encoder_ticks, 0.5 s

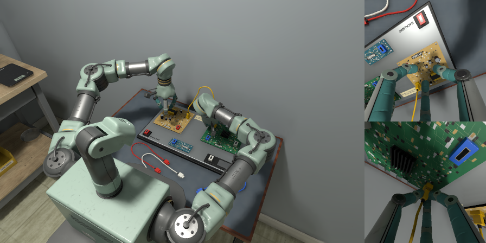R joints 95 19 -95 90 -147 96 136, 644 -69 913, 53 -6 -84, 2 100 -6, 6, tips 0 -11 148, 6 9 146, -6 9 146. L joints 106 28 -97 83 -114 114 108, 554 155 977, 0 0 -100, -2 100 0, 36, tips 0 26 147, 23 -13 147, -22 -13 147. Torso joints 279. Base. Camera -172 -312 1744, 63 33 -71, 47 -88 1
3124,2265,968,3076,374,3143,3590,6,0,-11,148,6,9,146,-6,9,146,3258,2368,948,2994,756,3340,3279,36,0,26,147,23,-13,147,-22,-13,147,279,0,0,2048

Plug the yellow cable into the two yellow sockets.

3099,2263,962,3072,360,3130,3601,0,0,4,141,2,-5,142,-1,-5,141,3257,2364,946,2985,757,3340,3273,36,0,26,146,23,-13,147,-22,-13,147,279,0,0,2048
